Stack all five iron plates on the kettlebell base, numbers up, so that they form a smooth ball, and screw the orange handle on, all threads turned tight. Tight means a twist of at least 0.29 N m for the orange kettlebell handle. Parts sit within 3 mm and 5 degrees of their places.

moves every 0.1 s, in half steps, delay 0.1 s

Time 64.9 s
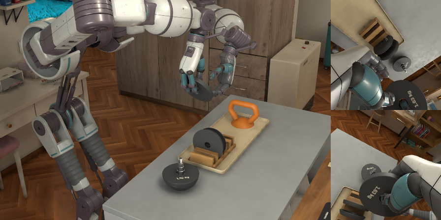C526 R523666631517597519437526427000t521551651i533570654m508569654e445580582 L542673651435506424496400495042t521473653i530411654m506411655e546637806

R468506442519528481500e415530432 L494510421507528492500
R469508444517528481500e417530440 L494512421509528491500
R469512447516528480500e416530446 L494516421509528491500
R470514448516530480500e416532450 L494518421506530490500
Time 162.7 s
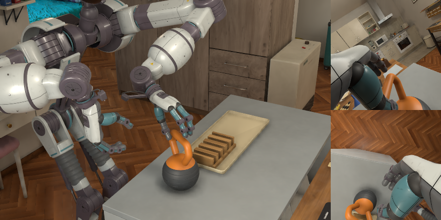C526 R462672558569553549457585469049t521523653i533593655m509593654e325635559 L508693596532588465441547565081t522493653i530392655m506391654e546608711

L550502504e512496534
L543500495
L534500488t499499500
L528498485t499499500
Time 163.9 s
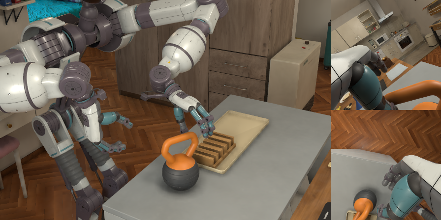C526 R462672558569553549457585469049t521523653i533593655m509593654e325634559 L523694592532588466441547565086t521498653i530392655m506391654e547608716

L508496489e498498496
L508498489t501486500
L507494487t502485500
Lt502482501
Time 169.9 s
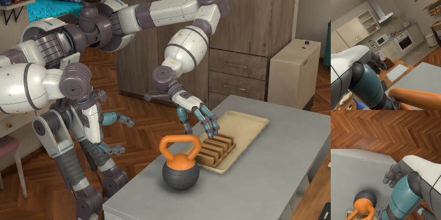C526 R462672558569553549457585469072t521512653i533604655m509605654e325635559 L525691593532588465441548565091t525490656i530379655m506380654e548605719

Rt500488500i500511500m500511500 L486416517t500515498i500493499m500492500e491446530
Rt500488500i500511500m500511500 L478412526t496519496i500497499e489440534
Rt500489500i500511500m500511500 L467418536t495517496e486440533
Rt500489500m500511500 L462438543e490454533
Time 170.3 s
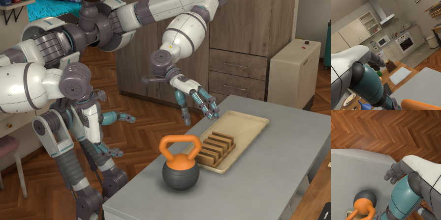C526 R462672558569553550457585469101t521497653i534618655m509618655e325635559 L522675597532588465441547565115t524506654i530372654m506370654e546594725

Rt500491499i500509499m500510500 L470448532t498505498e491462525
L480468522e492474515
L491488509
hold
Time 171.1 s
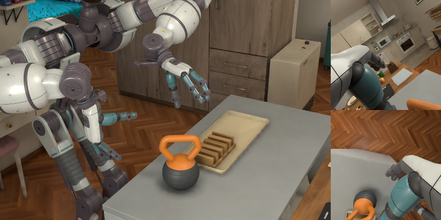C526 R462672558569553549457585469119t521487652i534630654m509630655e325635559 L517666603532588465441547565119t522514651i530374655m506370654e544589729

hold
hold
hold
hold
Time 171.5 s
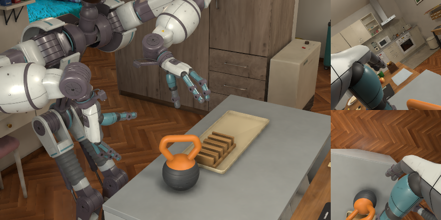C526 R462672558569553549457585469119t521487652i534630654m509630655e325635559 L517666603532588465441547565119t522514651i530374655m506370654e544589729

hold
hold
hold
hold
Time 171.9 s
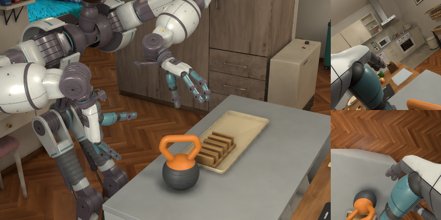C526 R462672558569553549457585469119t521487652i534630654m509630655e325635559 L517666603532588465441547565119t522514651i530374655m506370654e544589729

done
